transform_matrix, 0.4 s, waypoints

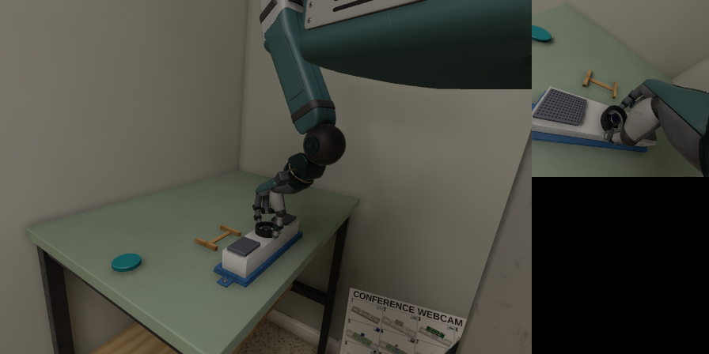R 349 58 864, -1 6 -100, 100 5 0, 30, tips 14 15 124, 15 74 125, 6 45 63. Base. Camera -107 387 1133, 79 -55 -26, -55 -83 8
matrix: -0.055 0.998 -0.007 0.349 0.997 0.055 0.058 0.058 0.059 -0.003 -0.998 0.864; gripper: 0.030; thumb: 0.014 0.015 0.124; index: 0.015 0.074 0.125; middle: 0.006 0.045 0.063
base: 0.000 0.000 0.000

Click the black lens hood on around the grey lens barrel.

matrix: -0.046 0.999 -0.008 0.349 0.997 0.047 0.069 0.057 0.069 -0.005 -0.998 0.859; gripper: 0.015; thumb: 0.018 0.045 0.117; index: 0.020 0.043 0.115
base: 0.000 0.000 0.001
